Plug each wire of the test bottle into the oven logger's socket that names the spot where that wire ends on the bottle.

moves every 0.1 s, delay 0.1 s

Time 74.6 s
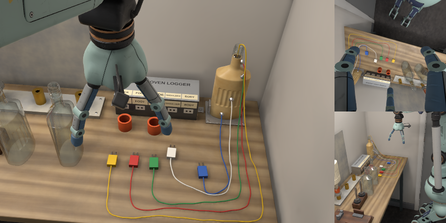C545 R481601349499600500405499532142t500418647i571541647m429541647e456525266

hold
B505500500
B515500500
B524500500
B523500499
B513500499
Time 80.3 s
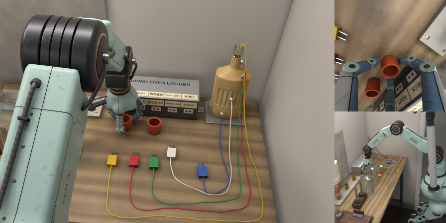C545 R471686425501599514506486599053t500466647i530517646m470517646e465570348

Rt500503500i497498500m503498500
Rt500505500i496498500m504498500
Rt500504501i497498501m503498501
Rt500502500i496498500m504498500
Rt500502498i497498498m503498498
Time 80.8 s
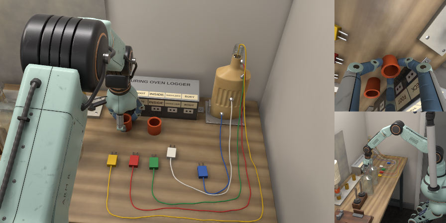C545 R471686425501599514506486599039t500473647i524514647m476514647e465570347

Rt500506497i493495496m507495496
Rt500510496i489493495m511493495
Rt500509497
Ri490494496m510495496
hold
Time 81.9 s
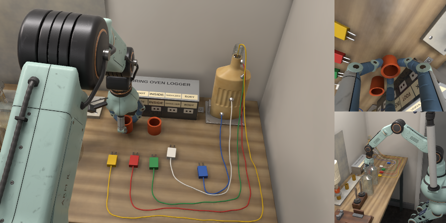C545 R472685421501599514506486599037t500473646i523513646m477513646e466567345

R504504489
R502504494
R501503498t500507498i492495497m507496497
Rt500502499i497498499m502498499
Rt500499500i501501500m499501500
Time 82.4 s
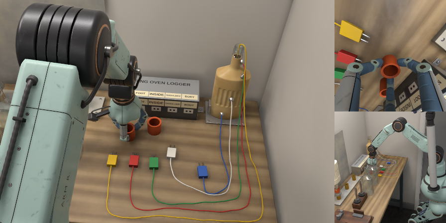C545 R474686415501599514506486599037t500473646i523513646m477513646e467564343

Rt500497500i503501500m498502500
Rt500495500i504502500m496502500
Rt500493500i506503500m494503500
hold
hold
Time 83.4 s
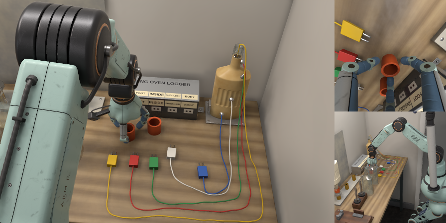C545 R474684415501599514506486599054t500465646i530517646m470517646e467563342

R503473498496500500500
R510476501496500500500
R518484506496500500500
R528491513494500500500
R534496518494500500500
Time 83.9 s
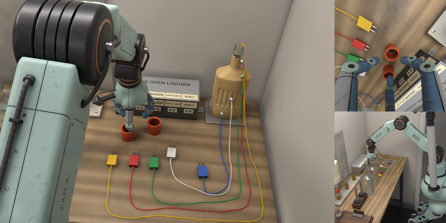C545 R482673417500600506506494600054t500465646i530517646m470517646e470562341

R531501517495500500500
R523505513497500500500
R513507508
R507508504500500499500
R502505502
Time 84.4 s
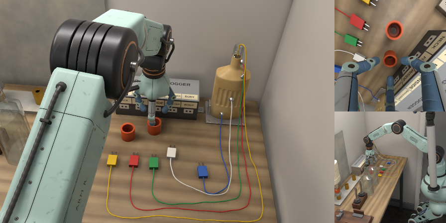C545 R493675423500600500506500600054t500465646i530517646m470517646e475572347

R500503500
hold
R500500500
hold
hold
R500508500
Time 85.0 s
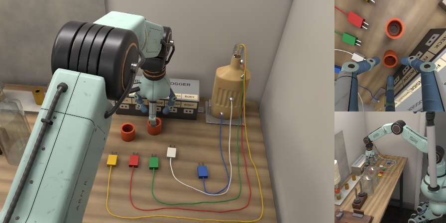C545 R493676423500600500506500600054t500465646i530517646m470517646e475573347

R499516500
R499521500
R500521500
R500515500
R500507500
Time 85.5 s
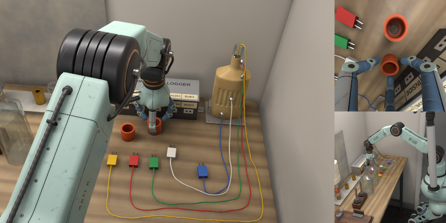C545 R493685423500600500506500600054t500465646i530517646m470517646e476577349

R500502500
hold
Rt500505500i495498500m504498500
Rt500511500i490495500m510495500
Rt500511500i490494500m510494500
Rt500502499i497498499m503498499
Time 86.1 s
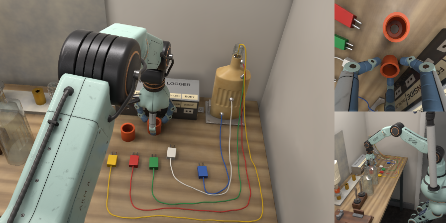C545 R493686423500600500506500600041t500472646i525515646m475515646e476578350

Rt500504498i494496497m507496497
Rt500508496i490494495m510494495
Rt500508497
Rt500507498
Ri491496497
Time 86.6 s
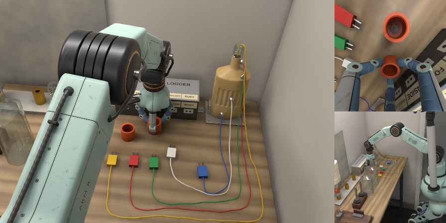C545 R493686423500600500506500600037t500473645i523513645m477514646e476578350

hold
hold
R503497496
R507495491
R510496486
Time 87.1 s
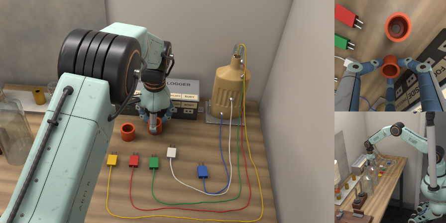C545 R494685421500600501506499600037t500473646i523513646m477513646e476577349

R512499483
R511502485
R508504489t500508497i493495497m508493497
R504504495499500500500
R502503498t500506498i495496498m506494498
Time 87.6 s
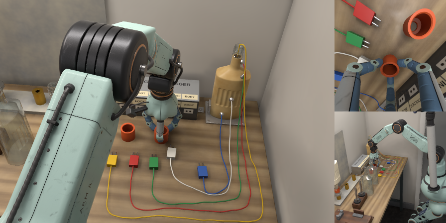C545 R499685414500600501506499600037t500473646i522513645m477514646e479572346

Rt500502499i498499499m502498499
Rt500499500i501501500m499501500
Rt500497500i503502500m497502500
Rt500495500i505503500m496503500
Rt500494501i507503501m494503501
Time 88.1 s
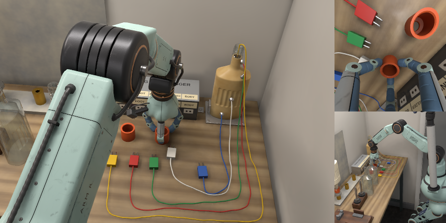C545 R499686414500600500506500600042t500471646i524514645m475515646e479572346

Rm496502501
hold
Rt500499500m499500500
Rm499500500
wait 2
R499493501t500505500i496498500m504497500
R500486500
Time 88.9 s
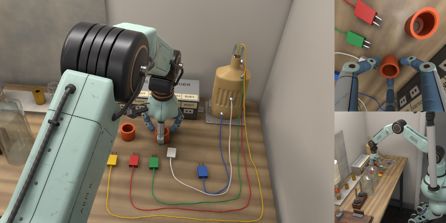C545 R499686414500600500506500600053t500465647i530517646m470518647e479572346

R503480495500499500500t500505500m504497500
R508478488499498500500t500502500i499499500m502499500
R518484478498497500500t500505498i494497498m506497498
R527493470497496500500t500502500i498499500m502499500
R533499467496496500500t500504499i495497499m505497499
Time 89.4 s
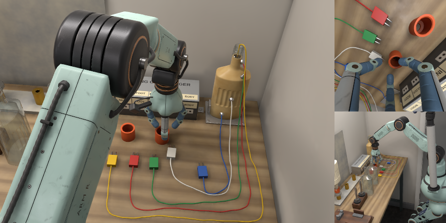C545 R504677407500600498502502600039t500473646i524514645m477514646e481563339

R536503467496495500500t500500501i500500501m501500500
R537505468496495500500t500498501i501501501m498501501
R535505469497496500500t500498501i502501501
R529506473498497500500
R522507478
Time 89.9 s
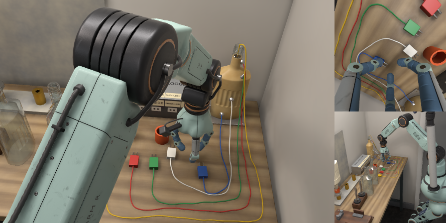C545 R521678390500600493494507600039t500472647i523514646m477514646e489561334

R513507484
R506506491499500499500
R502504495
R501502498
hold
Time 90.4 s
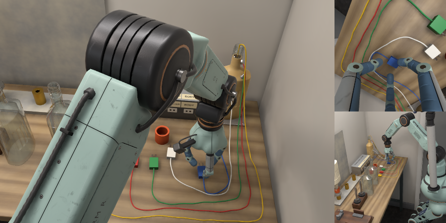C545 R528682382501600491493509599039t500472647i524514646m476514647e492561332

hold
hold
R500505499
R500510497
R501515497
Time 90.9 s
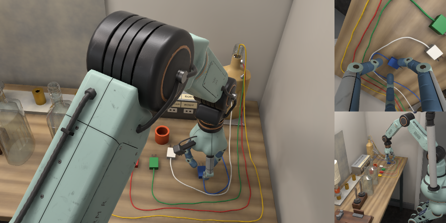C545 R528684381501600491493509599040t500472647i524514646m476514647e493562333

R501518498
R500515499
R500509500
hold
R500501500
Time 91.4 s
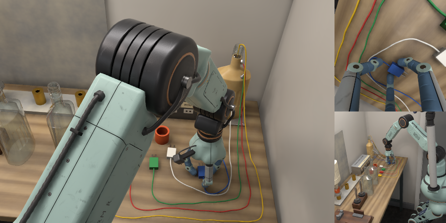C545 R528690380501600491493509599039t500472647i524514646m476514647e494565335

Rt500501500m501500500
Rt500507498i493496497m508496497
R500502500t500514494i483490492m517490492
Rt500521490i475486486m525485486
R500500500t500513494i482490491m518490491
R500500499503500501500t500512495i476490487m524490487
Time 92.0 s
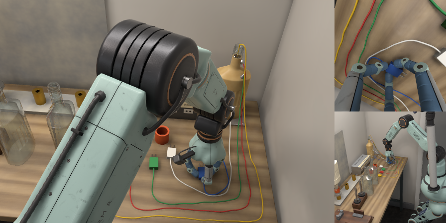C545 R528691380501600491493509599018t500487641i518506643m482506643e494565335

R500501499506500501500t500513494i473489485m527489484
R500501499508500501500t500514493i473489484
R500502498508500501500t500514492i472489483m528489483
R500502499505500501500t500514492
Rm528488483
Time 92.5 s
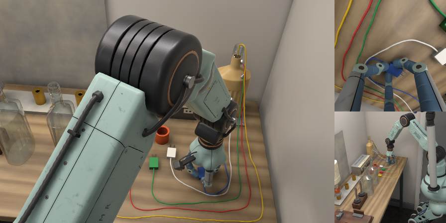C545 R528691380500600503493497600016t500488642i517505644m483505644e495562332

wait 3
Rt500515492
hold
hold
R500497500i472488482
R499489501m529488482
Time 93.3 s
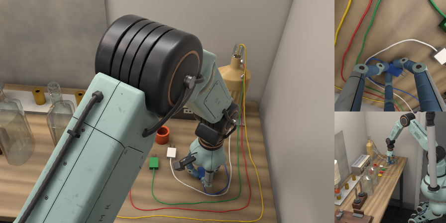C545 R528690380499600504493496600016t500488642i517505644m483505644e495562331

R498477502
R496465504
R492458507500501500500i471488482
R486457513499502500500
R476466520498502500500
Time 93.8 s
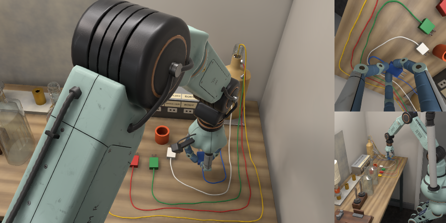C545 R525671384500600503495497600016t500488642i517505644m483505644e489552326

R468479526498502499500
R462491530498503499500
R460499532498504500500
R459503533498504500500
R458504532499503500500
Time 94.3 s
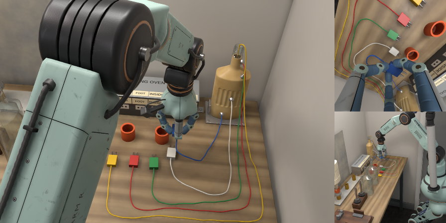C545 R505666401501600499501501600016t500488642i517505644m483505644e479555333

R458504532499503500500
R459505532499503500500
R463512532499502500500
R468520531499502500500
R478527525
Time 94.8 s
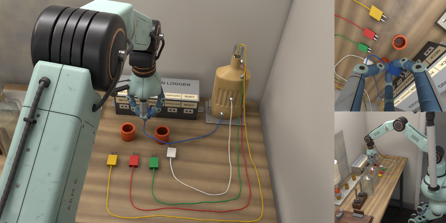C545 R486671417501600496505504600016t500488642i517505644m483505644e472565343

R488528518
R495522511
R499515505
R500508502
R500504501
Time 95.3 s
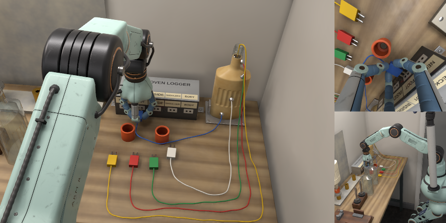C545 R481683425501600496506504600016t500488642i517505644m483505644e470578351

hold
hold
hold
R500500501499500500500
R500499502496501500500
R500499503496501500500
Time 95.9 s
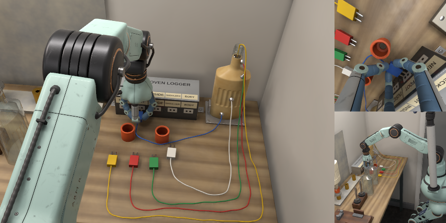C545 R481683425501600495506505600016t500488642i517505644m483505644e470581352

R500500504
R500500504
R500500504
R500500505
R500500505
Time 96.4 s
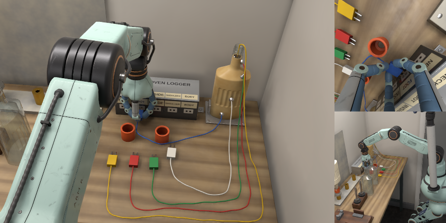C545 R481683427500600492506508599016t500488642i517505644m483505644e470584354

R500500506
R500500507500500500500
R500500506
Rt500517490m530489481
hold
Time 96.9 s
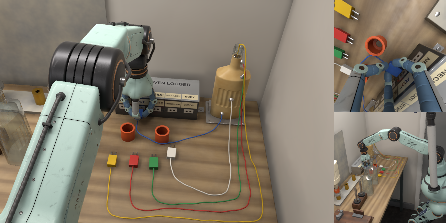C545 R481683428500600492507508599017t500487643i517503644m483504644e470586354

hold
R500499505507500500500
R500499504514499501500
R500498503517499501500
R500498503518500500500
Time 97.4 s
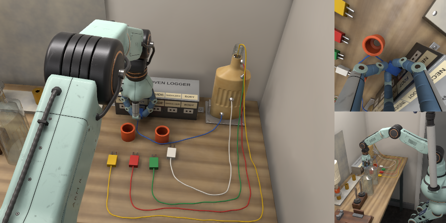C545 R481683429500600503506497600017t500486643i517503644m483503645e470578351

R500497507512500500500
R500497512
R500498516
R500497518
R501497518
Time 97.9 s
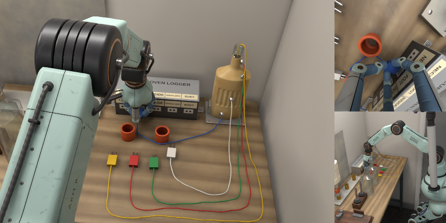C545 R481683429501599517506483598018t500483644i517500644m482500645e470572348

hold
R500498510
R500499503
R500500499
R500499497
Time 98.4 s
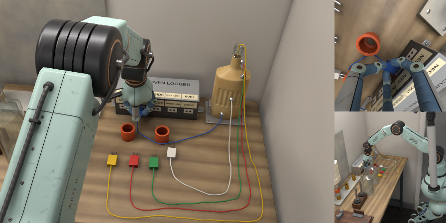C545 R481682430501598517506483598018t500483644i517500644m482500645e470572348

R500499498
Rt500518490i470490480
hold
hold
R500499501503500500500t500521487i466486474m535487473
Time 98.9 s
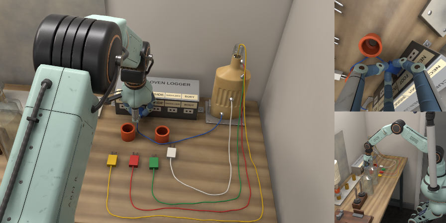C545 R481682429501598519506481598016t500487643i517504645m482503645e470570347

R500499503504500500500t500522486i465485473m536486472
R500499507503500500500
R500499511
R501499515t500523486
R501499515
